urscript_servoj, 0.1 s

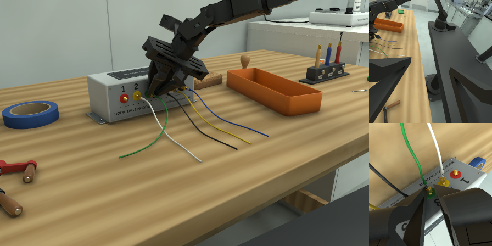R joints 35 52 53 7 36 34, 618 -63 61, 48 42 -77, -7 89 44, 14. L joints 16 -11 118 62 80 74, 298 220 276, -20 -84 -50, -97 25 -3, 66. Camera -16 230 264, 80 -47 -37, -51 -86 -1
servoj([0.6105, 0.9076, 0.9314, 0.1171, 0.6207, 0.5894]) # right
rq_move(203) # right
servoj([0.2733, -0.1886, 2.0565, 1.0763, 1.3880, 1.2932]) # left
rq_move(0) # left

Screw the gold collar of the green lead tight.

servoj([0.6255, 0.9074, 0.9149, -0.0039, 0.6480, 0.6654]) # right
